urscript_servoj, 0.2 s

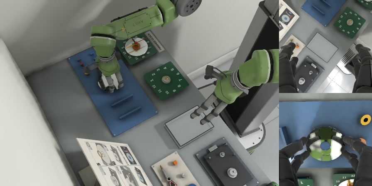R joints -9 15 31 49 142 116 -129, 570 -123 35, 0 0 -100, 15 -99 0, 77, tips 18 -47 146, 18 46 147, -18 47 147, -18 -47 146. L joints 11 -37 40 130 132 160 156, 346 164 212, 31 -29 -91, -71 -70 -2, 126, tips 18 74 147, 18 -74 147, -18 -74 147, -18 74 147. Torso joints 789. Base. Camera 718 499 1054, -20 -45 -87, -92 39 1
servoj([-0.1506, 0.2587, 0.5347, 0.8526, 2.4720, 2.0185, -2.2444]) # right
rq_move(100) # right
set_thumb([0.018, -0.047, 0.146]) # right
set_index([0.018, 0.046, 0.147]) # right
set_middle([-0.018, 0.047, 0.147]) # right
set_ring([-0.018, -0.047, 0.146]) # right
servoj([0.1991, -0.6392, 0.7064, 2.2722, 2.2984, 2.7960, 2.7178]) # left
rq_move(0) # left
set_thumb([0.018, 0.074, 0.147]) # left
set_index([0.018, -0.074, 0.147]) # left
set_middle([-0.018, -0.074, 0.147]) # left
set_ring([-0.018, 0.074, 0.147]) # left
set_torso([0.789])
set_base([0.000, 0.000, 0.0000])

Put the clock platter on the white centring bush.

servoj([-0.1506, 0.2589, 0.5323, 0.8526, 2.4743, 2.0146, -2.2420]) # right
rq_move(117) # right
set_thumb([0.018, -0.041, 0.146]) # right
set_index([0.018, 0.041, 0.147]) # right
set_middle([-0.018, 0.041, 0.147]) # right
set_ring([-0.018, -0.042, 0.146]) # right
servoj([0.1987, -0.6385, 0.7077, 2.2704, 2.2977, 2.7967, 2.7175]) # left
